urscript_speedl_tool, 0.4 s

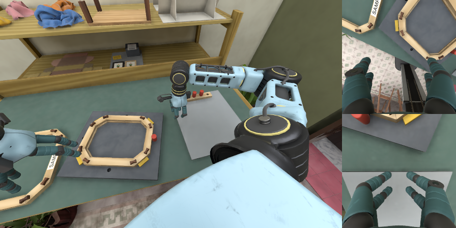R 33 469 378, 0 100 -1, -25 1 97, 29, tips 19 -23 131, 19 23 131, -19 23 131, -19 -23 131. L -321 326 92, 0 100 0, 78 0 62, 112, tips 19 66 131, 19 -66 131, -19 -66 131, -19 66 131. Base. Head -39 52. Camera 1428, 0 79 62, 100 0 0

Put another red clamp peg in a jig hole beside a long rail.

speedl(in_tool([-0.201, 0.136, 0.001, 0.00, 0.01, 0.00]), a=5) # right
rq_move(188) # right
set_thumb([0.000, 0.000, 0.000]) # right
set_index([0.000, 0.000, 0.000]) # right
set_middle([0.000, 0.000, 0.000]) # right
set_ring([0.000, 0.000, 0.000]) # right
speedl(in_tool([0.000, 0.000, 0.000, 0.00, 0.00, 0.00]), a=5) # left
rq_move(0) # left
set_thumb([0.000, 0.000, 0.000]) # left
set_index([0.000, 0.000, 0.000]) # left
set_middle([0.000, 0.000, 0.000]) # left
set_ring([0.000, 0.000, 0.000]) # left
set_base([0.000, 0.000, 0.000])
set_head([0.00, 0.00])
